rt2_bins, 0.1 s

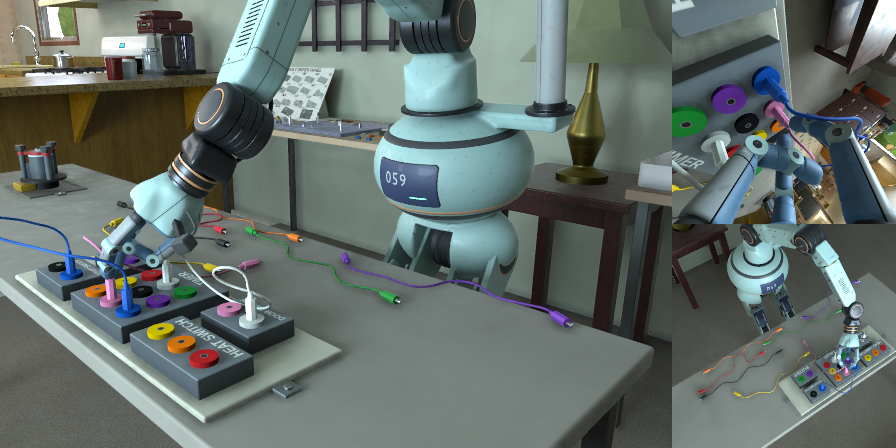R 662 4 790, 46 -45 -76, 55 -54 64, 24, tips 0 28 102, 13 8 146, -14 8 147. Base. Camera 977 730 1068, -67 -68 -28, -71 70 -1

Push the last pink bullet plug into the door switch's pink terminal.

0 119 134 137 132 127 133 213 128 128 128 128 128 128 128 128 128 128 128 128
